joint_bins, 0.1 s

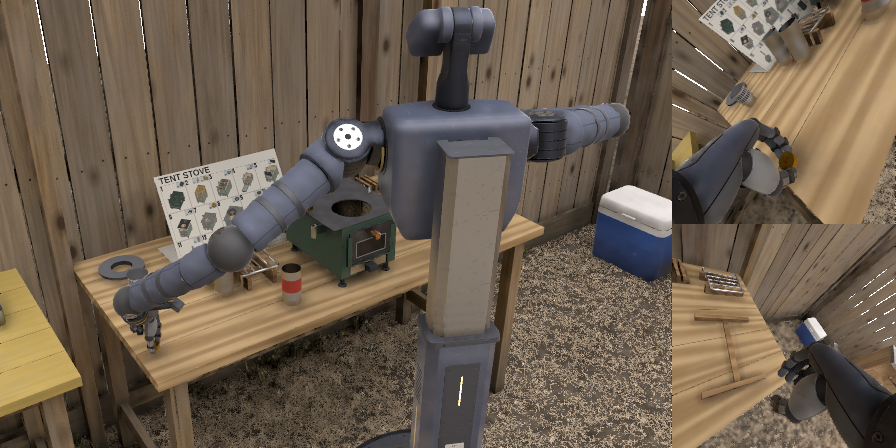R joints 79 59 -95 107 42 -73 89, 564 -321 979, 1 1 -100, 86 -50 0, 28, tips 15 25 124, 21 68 125, 4 69 125, -13 69 122, -28 71 109. L joints -48 50 31 53 128 -48 -94, 141 694 758, 0 0 -100, -100 7 0, 20, tips 16 -30 124, 24 -65 125, 7 -64 125, -9 -40 60, -21 -40 54. Torso joints 780. Base. Camera -1336 480 1836, 88 -15 -46, -16 -99 1

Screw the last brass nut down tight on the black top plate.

128 128 128 128 128 128 128 74 128 128 128 128 128 128 128 128 128 128 128 128 128 128 128 126 134 126 137 126 132 137 13 128 128 128 128 128 128 128 127 128 128 128 128 128 128 128 128 128 128 128
